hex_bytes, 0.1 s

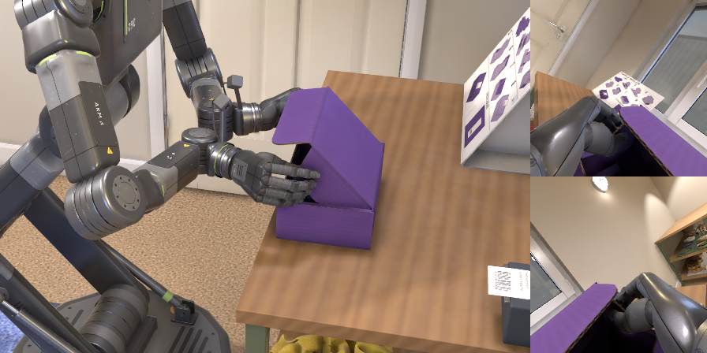R 95 770 1321, 99 17 -1, 3 -25 -97, 1, tips 17 38 124, 23 56 127, 4 51 125, -12 47 120, -28 50 109. L 141 772 1559, 92 18 -35, -39 25 -89, 0, tips 17 -39 124, 23 -54 125, 5 -49 125, -12 -51 120, -28 -49 109. Base. Camera 1662, 1 50 86, 100 -2 0

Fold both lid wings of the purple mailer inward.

800800800800800800F6B8017E380480281480580081280480080C80080080C800800800800800800800FFF7F37F97F2800800800800800800800800800800800800800800800
